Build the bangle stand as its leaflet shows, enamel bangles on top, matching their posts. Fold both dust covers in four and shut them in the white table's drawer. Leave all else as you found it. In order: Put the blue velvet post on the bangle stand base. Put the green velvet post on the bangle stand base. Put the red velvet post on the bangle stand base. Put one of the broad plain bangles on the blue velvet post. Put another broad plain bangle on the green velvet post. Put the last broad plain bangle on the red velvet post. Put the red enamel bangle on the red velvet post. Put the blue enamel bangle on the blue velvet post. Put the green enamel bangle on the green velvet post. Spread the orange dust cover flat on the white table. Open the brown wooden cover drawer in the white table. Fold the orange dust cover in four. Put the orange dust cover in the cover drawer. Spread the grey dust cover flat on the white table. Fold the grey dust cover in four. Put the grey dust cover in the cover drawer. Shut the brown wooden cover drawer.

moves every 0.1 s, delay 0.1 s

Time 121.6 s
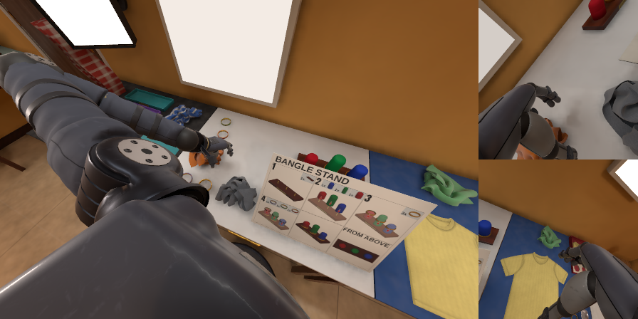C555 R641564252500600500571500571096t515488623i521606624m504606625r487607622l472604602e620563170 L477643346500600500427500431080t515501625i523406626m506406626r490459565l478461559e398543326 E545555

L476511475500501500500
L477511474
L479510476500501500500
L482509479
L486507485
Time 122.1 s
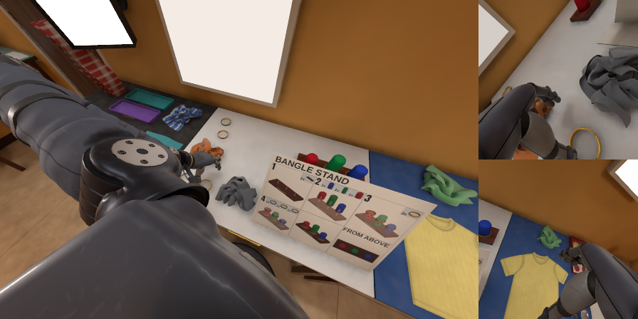C555 R641564252500600500571500571096t515488623i521606624m504606625r487607622l472604602e620563170 L465649334500600500427500432080t515501625i523406626m506406626r490459565l478461559e394540320 E545555

L491505490
L496503495
hold
hold
hold
L499502499
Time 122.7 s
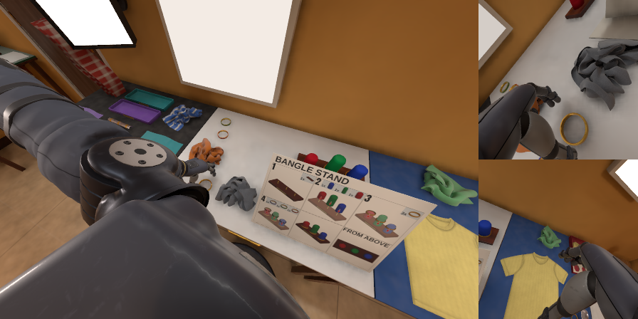C555 R641564252500600500571500571096t515488623i521606624m504606625r487607622l472604602e620563170 L462651330500600500427500432080t515501625i523406626m506406626r490459565l478461559e393540319 E545555

L499505499500501500500
L499509500
L499511500
L499511500e506506511
L499511500e508506513
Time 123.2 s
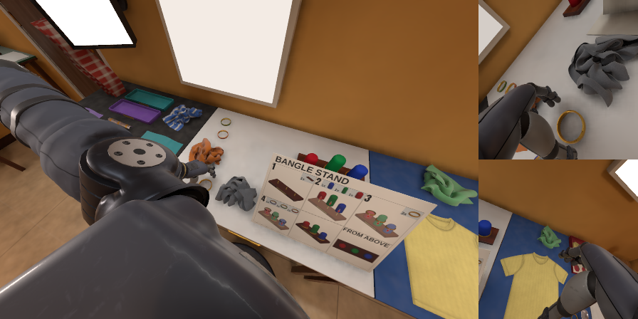C555 R641564252500600500571500571096t515488623i521606624m504606625r487607622l472604602e620564170 L462655329500600500426500433080t515501625i523406626m506406626r490459565l478461559e395544322 E545555

L499511499e507507511
L500510500e507508510
L500507500e506505508
L500504500e504502506
hold
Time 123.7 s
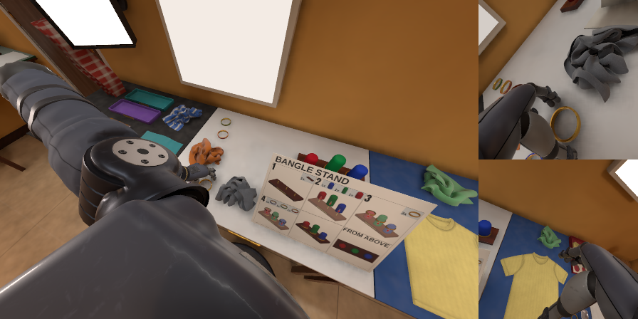C555 R641563252500600500571500571096t515488623i521606624m504606625r487607622l472604602e620563170 L461660329500600500426500433080t515501625i523406626m506406626r490459565l478461559e398546327 E545555

L500501500
hold
hold
Lt500497500i500503500m500503500
Lt500489500i500510500m500511500
Lt500489500i500510500m500511500
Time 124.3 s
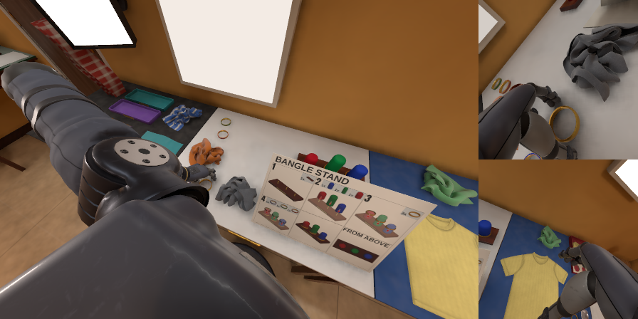C555 R641564252500600500571500571096t515488623i521606624m504606625r487607622l472604602e620564170 L461660329500600500426500433077t515500625i523408626m506407626r490459565l478461559e399547327 E545555

Lt500490500i500510500m500512500
Lt500490500i501510500
Lt500491500i501504500m500506500
Lt500499500i500500499m500502499
Lt501492499i499502499m500505498r500500499l501499499
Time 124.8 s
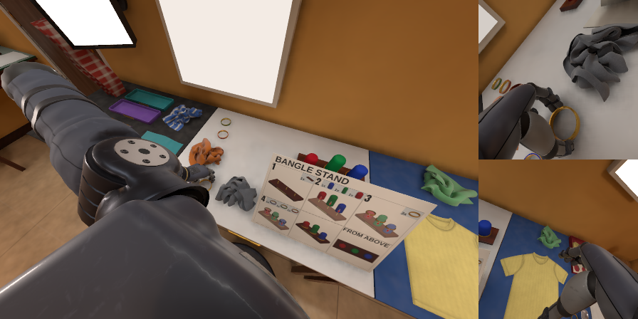C555 R641564252500600500571500571096t515488623i521606624m504606625r487607622l472604602e620563170 L461660329500600500426500433055t515490625i524419626m506419626r490459565l478461559e399547327 E545555

Lt501485498i499506499m500508497r500500497l501499497
Lt501483498i499507500m500508498
Lt501482498i499510499m500510498r500500497
Lt501482498m500511498r500500497l500500498
Ll500500498
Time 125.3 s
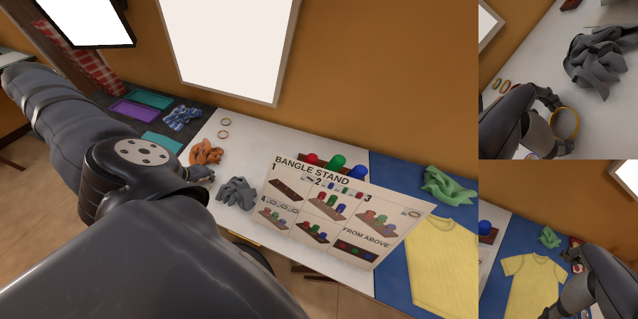C555 R641564252500600500571500571096t515488623i521606624m504606625r487607622l472604602e620563170 L461660329500600500426500433054t515489624i523419625m506420625r490459562l479460556e399547327 E545555

Lr500500497l500499498
hold
Lr500499497l500499498
hold
hold
L500491501500501500500r499499498l500499498
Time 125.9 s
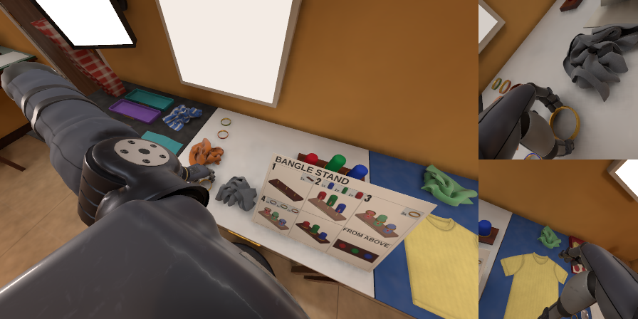C555 R641564252500600500571500571096t515488623i521606624m504606625r487607622l472604602e620563170 L461660329500600500426500433054t515489624i523420625m506421625r490459557l478459552e399547327 E545555

L501481503
L506474508500502500500
L511472513500503500500
L517477519500503500500
L523483523500503500500
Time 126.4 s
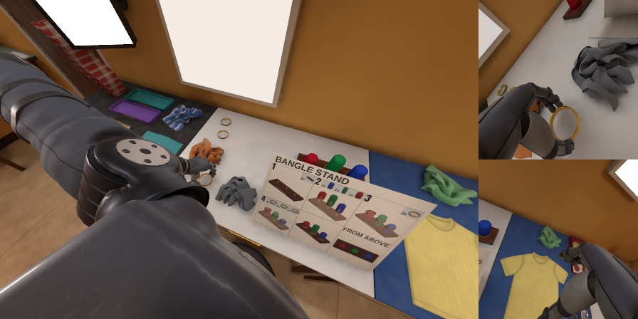C555 R641564252500600500571500571096t515488623i521606624m504606625r487607622l472604602e620564170 L465649334500600500424500436054t515489625i523420625m506421625r490458556l478458551e396538322 E545555

L525486525500503500500
L525488525500503500500
L527490525500502500500
L528491524500502500500
L528492524500503499500
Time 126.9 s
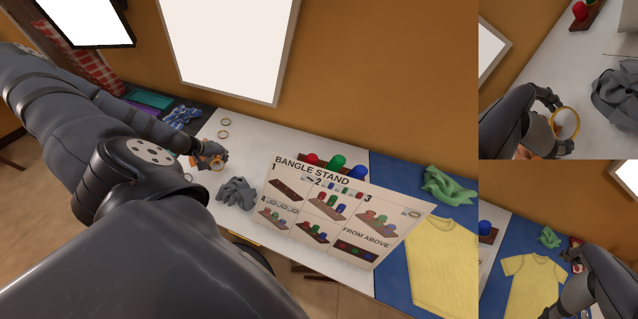C555 R641564252500600500571500571096t515488623i521606624m504606625r487607622l472604602e620563170 L479642348500600500420499440054t515489625i523420625m506421625r490458556l478458551e401540329 E545555

L528492524500503499500
L529493523500502500500
L530494522500502500500
L531494521500503500500
L531494520501503500500
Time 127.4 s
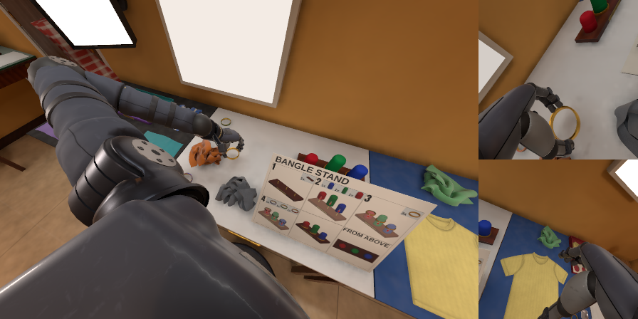C555 R641564252500600500571500571096t515488623i521606624m504606625r487607622l472604602e620563170 L496638360500600499417499444054t515489625i523420625m506421625r490458556l478458551e407552337 E545555

L532495518501503500500
L533495517500503500500
L534495515500504500500
L535495512501506500500t500481498m500509499r500499500
L537495507501506500500
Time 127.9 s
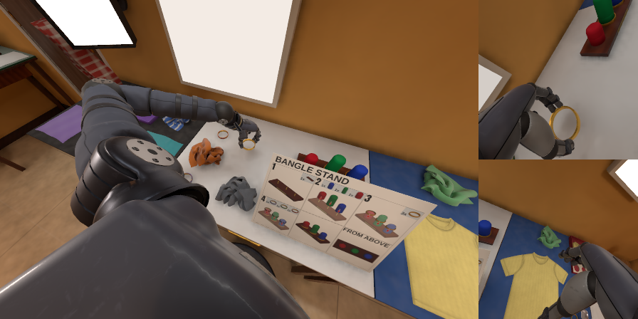C555 R641564252500600500571500571096t515488623i521606624m504606625r487607622l472604602e620563170 L514636370500600499413499450054t515489625i523420625m506421625r490458556l478458551e419567344 E545555

L537496504500505500500
L537497502500506500500
L537497499501506499500
L537497497501505499500
L537497495500505500500e533512508
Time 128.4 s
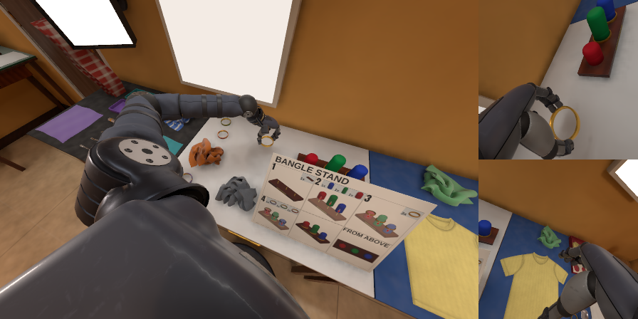C555 R641564252500600500571500571096t515488623i521606624m504606625r487607622l472604602e620563170 L535634371500600500408500461054t515489625i523420625m506421626r490457556l478458551e436578349 E545555

L537497493500505500500e535508508
L536497493501505500500
L533498492500504500500
L529498491500504499500
L521499493
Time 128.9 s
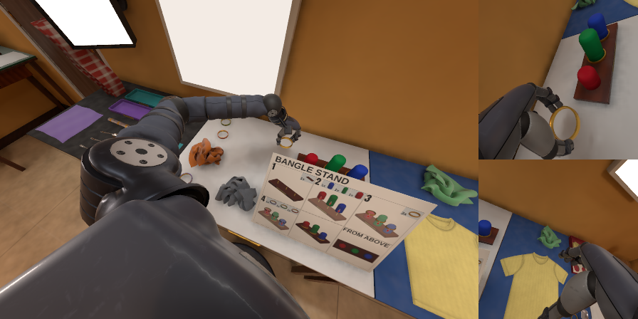C555 R641564252500600500571500571096t515488623i521606624m504606625r487607622l472604602e620563170 L555632367499600499405499469054t515489625i523420625m506421626r490457556l478458551e453582352 E545555

L514499495501502500500
L507500497500501500500
hold
hold
hold
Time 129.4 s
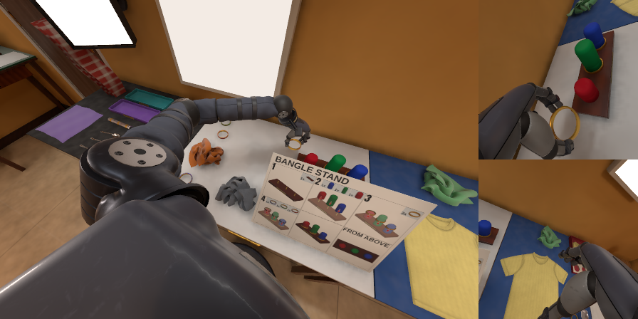C555 R641563252500600500571500571096t515488623i521606624m504606625r487607622l472604602e620563170 L560632365500600500404500472054t515489625i523420625m506421626r490457556l478458551e457583352 E545555

hold
L505500497
L510500494
L516500492
L519501490
L521501489
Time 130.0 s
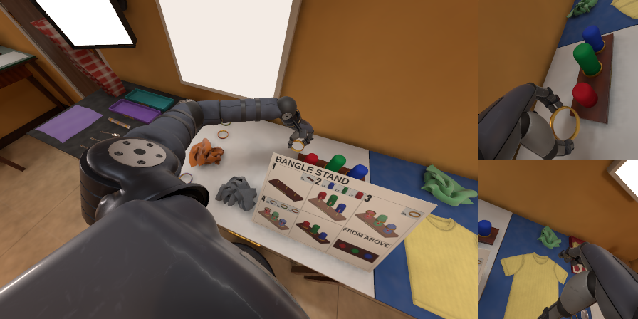C555 R641564252500600500571500571096t515488623i521606624m504606625r487607622l472604602e620563170 L566633362500600499404500472054t515489625i523420625m506421626r490457556l478458551e463585351 E545555

L521502490
L521502490
L520504490
L518506491
L515508493
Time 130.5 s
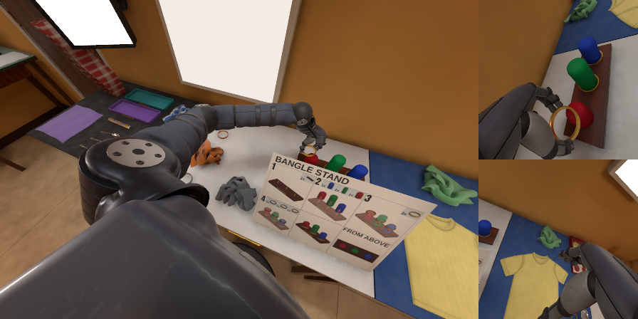C555 R641564252500600500571500571096t515488623i521606624m504606625r487607622l472604602e620563170 L577634357500600499404499471054t515489625i523420625m506421626r490457556l478458551e474588349 E545555

L511507495
L507505496
L503503499
hold
hold
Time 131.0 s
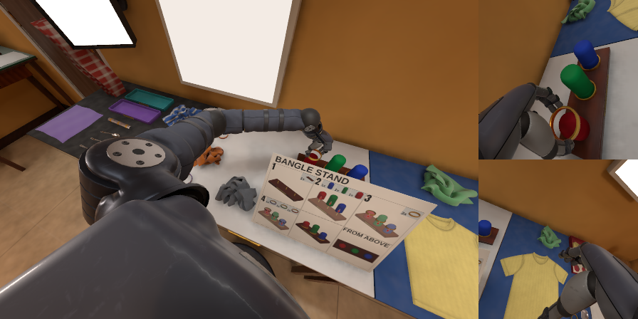C555 R641564252500600500571500571096t515488623i521606624m504606625r487607622l472604602e620563170 L581637355500600499404500471054t515489625i523420625m506421626r490457556l478458551e478589348 E545555

hold
L500501500
L501503500501500500500
L502504501
L502505501
L501505501
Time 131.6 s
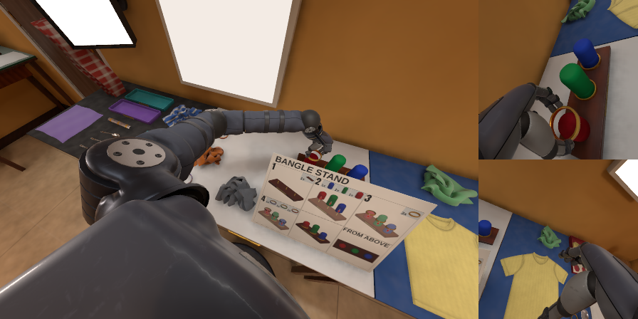C555 R641564252500600500571500571096t515488623i521606624m504606625r487607622l472604602e620563170 L582639355500600500404500472054t515489625i523420625m506421626r490457556l478458551e479590347 E545555

L500505501
L500505500
L500505500
L500505500
L500505500
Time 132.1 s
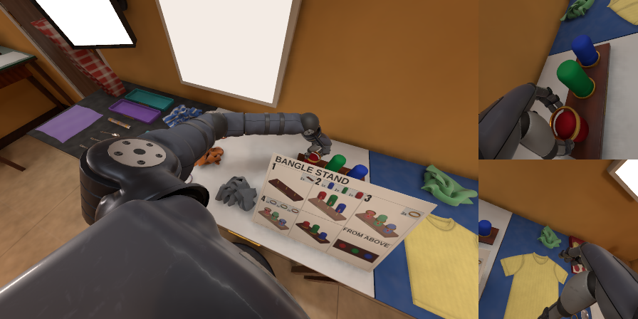C555 R641564252500600500571500571096t515488623i521606624m504606625r487607622l472604602e620563170 L582642355500600500404500472054t515489625i523420625m506421626r490457556l478458551e479591347 E545555

L500505500
L500505500
L500505500
L500505500
L500505500
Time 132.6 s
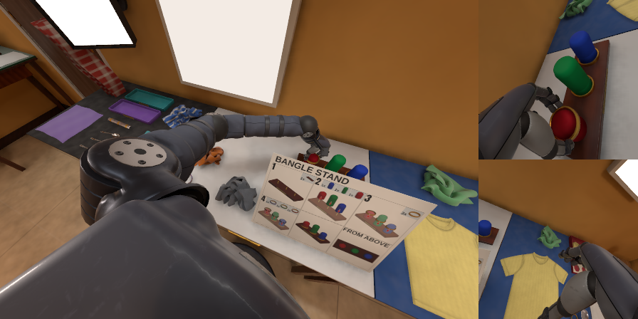C555 R641564252500600500571500571096t515488623i521606624m504606625r487607622l472604602e620563170 L582645355500600500404500471054t515489625i523420625m506421626r490457556l478458551e479592346 E545555

L499505499t502481498i499508500m500510498
L499506499
L500505500
L500505500
L500505500
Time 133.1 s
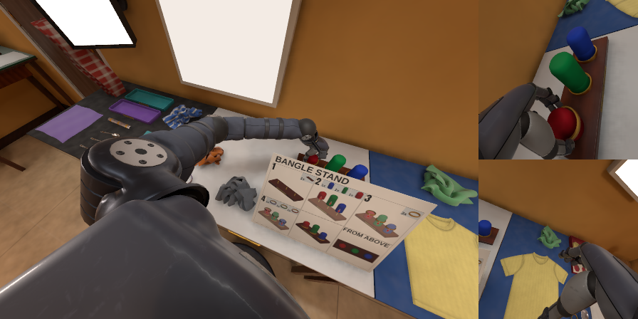C555 R641564252500600500571500571096t515488623i521606624m504606625r487607622l472604602e620563170 L582648355500600500404500471054t516489625i523420626m506421626r490457556l478458551e479593345 E545555

L500505500
L500505500
L500506500e500499501
L499506500
L499505501
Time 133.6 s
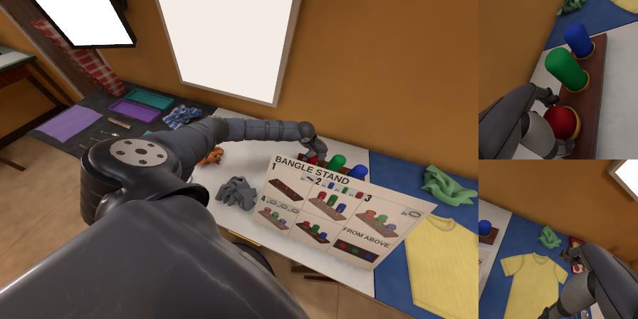C555 R641563252500600500571500571096t515488623i521606624m504606625r487607622l472604602e620563170 L582651355500600500404500472054t516489625i523420626m506421626r490457556l478458551e479593345 E545555

L500505500
L500504500t500481498
hold
hold
hold
Lt500491499i500504500m500505499
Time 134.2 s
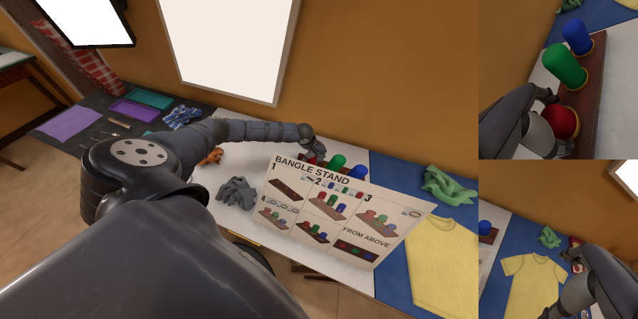C555 R641563252500600500571500571096t515488623i521606624m504606625r487607622l472604602e620563170 L582653355500600500404500471054t515489625i523420626m506421626r490457556l478458551e479594345 E545555

Lt501500500i500500501m500501500
Lt500502500i500498500m500499500
Lt500502500i500497500m500497500
Lt500503500i500496499m500496500
Lt500507500i500493500m500490500r500501502l500501501
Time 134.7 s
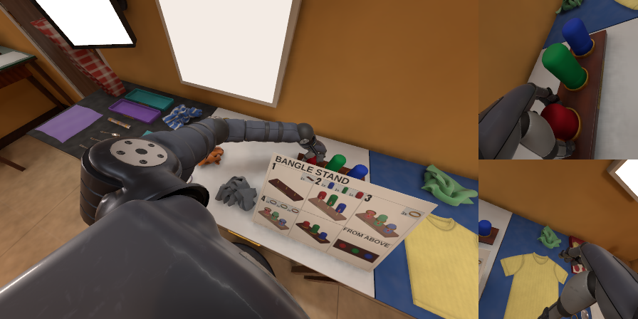C555 R641563252500600500571500571096t515488623i521606624m504606625r487607622l472604602e620563170 L582653355500600500404500471060t516492625i524416626m506418626r490457556l478458551e479594345 E545555

Lt500505500m500492500r500503503l501503503
Li500496500r500502506l500501504
Lt499500500r500501504l500501503
Ll501501505
L500499500r500500502
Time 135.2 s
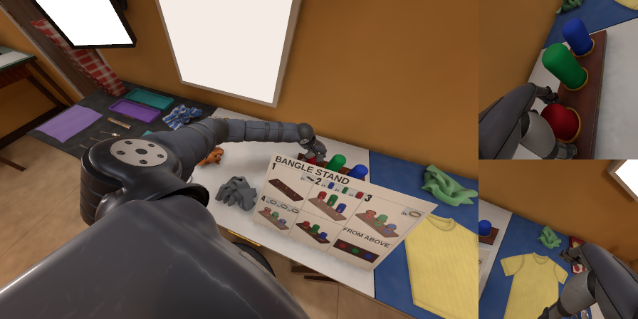C555 R641563252500600500571500571096t515488623i521606624m504606625r487607622l472604602e620563170 L582653355500600500404500471071t515497625i524410626m506410626r490460561l478461556e479594345 E545555

L500498500r500500502l501500504
L500497500r500500502l500500502
L500497500r500500502
Lr500500502
L500499500r500500502
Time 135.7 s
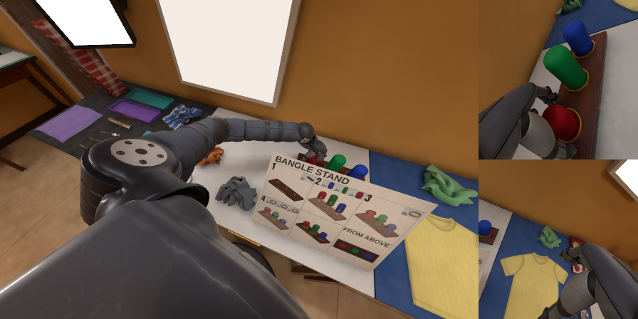C555 R641563252500600500571500571096t515488623i521606624m504606625r487607622l472604602e620563170 L582652355500600500404500471071t515497625i524410626m506410626r490460565l479461559e479594345 E545555

hold
hold
L500491500500499499500t500505500i500495500m500495500
L499481500500497499500
L498471501500494500500
L495467502500492500500
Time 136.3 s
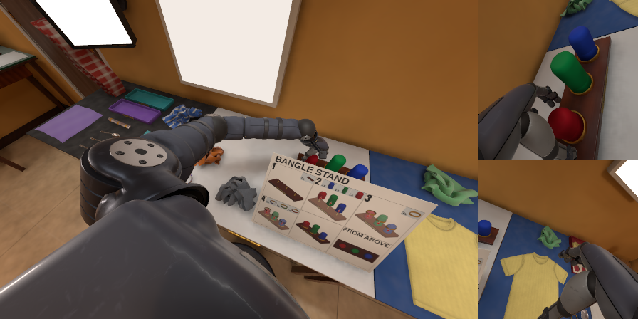C555 R641563252500600500571500571096t515488623i521606624m504606625r487607622l472604602e620563170 L582644356501600500406501467081t515501625i524406626m506405626r490460566l479461559e478592346 E545555

L485473506500492500500
L475482511500492501500
L469492515500492501500
L467498518500491500500
L467500518500491500500e470494504
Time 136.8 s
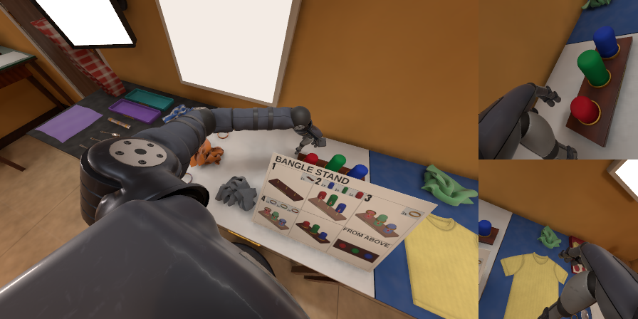C555 R641563252500600500571500571096t515488623i521606624m504606625r487607622l472604602e620563170 L567635363500600501413501450081t515502625i524406626m506405626r490460566l479461559e466589349 E545555

L467500518500492500500
L467501518500493500500
L467501518500493500500
L467500518499493500500
L467500519499493500500
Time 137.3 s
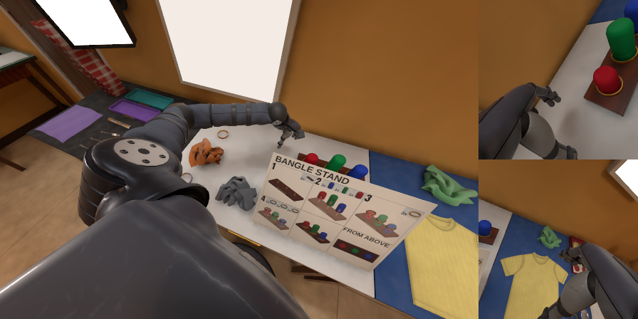C555 R641563252500600500571500571096t515488623i521606624m504606625r487607622l472604602e620563170 L550635372501600501421501439081t515502625i524406626m506405626r490460566l479461559e450585350 E545555

L467501519500493501500
L467501518500492501500
L467500518500492500500
L467500518500493500500
L467501518500493500500e477484497
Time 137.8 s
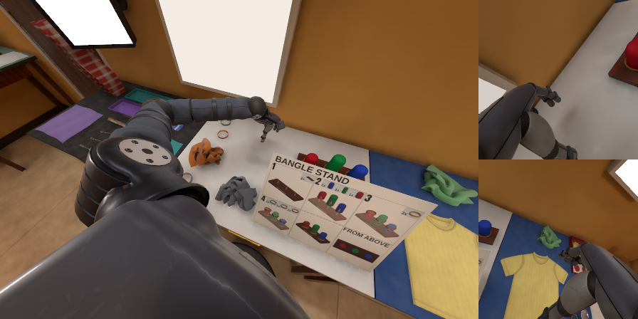C555 R641563252500600500571500571096t515488623i521606624m504606625r487607622l472604602e620563170 L531636383500600501430501428081t515502625i524406626m506405626r490460566l479461559e435580348 E545555

L467502517500492500500
L466503517500492500500
L466504517500492500500
L467505517500492500500
L467507516500492500500
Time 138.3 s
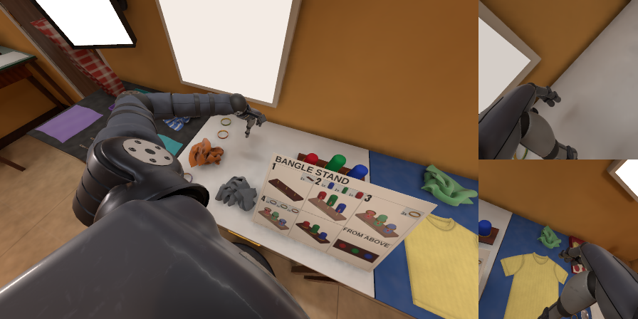C555 R641563252500600500571500571096t515488623i521606624m504606625r487607622l472604602e620563170 L513638392501600501442501419081t515502625i524406626m506405626r490460566l479461559e424572345 E545555

L467508516500492501500
L467508516500492500500
L467510515500492500500
L467511515500492500500
L467511515500492500500
